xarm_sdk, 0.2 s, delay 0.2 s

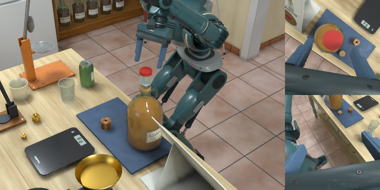R 255 -86 462, 28 77 -57, 96 -24 14, 110. L 493 511 359, 32 21 -93, 54 -84 0, 75. Base. Camera 1032 1488 1054, -38 -71 -60, -89 46 1
right.set_servo_cartesian([254.8, -86.2, 462.1, 166.4, -54.2, 86.9])
right.set_gripper_position(850)
left.set_servo_cartesian([492.8, 510.7, 359.3, -179.8, -22.2, 32.5])
left.set_gripper_position(583)
base.move(0.0, 0.0, 0.0)

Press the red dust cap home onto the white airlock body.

right.set_servo_cartesian([254.6, -86.3, 462.0, 166.4, -54.2, 87.0])
left.set_servo_cartesian([453.0, 486.1, 381.8, -179.7, -22.2, 32.5])
base.move(0.1, 0.1, 0.0)
